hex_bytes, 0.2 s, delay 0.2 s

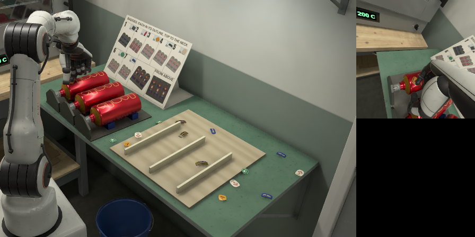R -377 843 1497, -2 97 -24, 8 24 97, 13, tips 24 42 155, 24 91 156, 9 62 105, -14 57 93, -31 56 85. Base. Camera 949, 4 55 84, 100 -7 0

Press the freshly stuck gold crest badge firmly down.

81C82E822800800800E5B800800800800800800800800800800800800800800800800800800
